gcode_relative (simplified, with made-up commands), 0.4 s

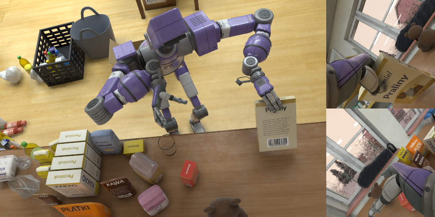R 503 -95 372, 86 48 -16, 47 -88 -9, 96, tips 15 -12 123, 21 106 124, 4 106 125, -13 107 122. L 561 310 199, 78 21 -59, -63 31 -71, 31, tips 15 -25 124, 21 -70 126, 4 -71 125, -13 -71 121. Camera 1094 -155 1303, -56 2 -83, 33 92 -20

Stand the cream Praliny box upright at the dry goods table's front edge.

T2 G91 G1 X17.1 Y11.4 Z18.5 A5.5 B15.2 C0.6 S15.6
